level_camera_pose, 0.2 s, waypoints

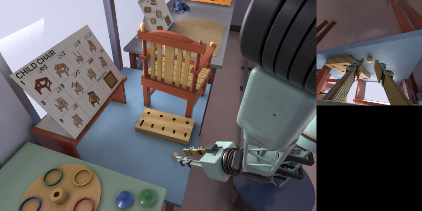R 120 760 466, -52 69 50, -70 0 -72, 41. Base. Camera 819, 0 70 72, 100 0 0
R530690367448569550430500428041 B500500500

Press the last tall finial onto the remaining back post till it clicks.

hold
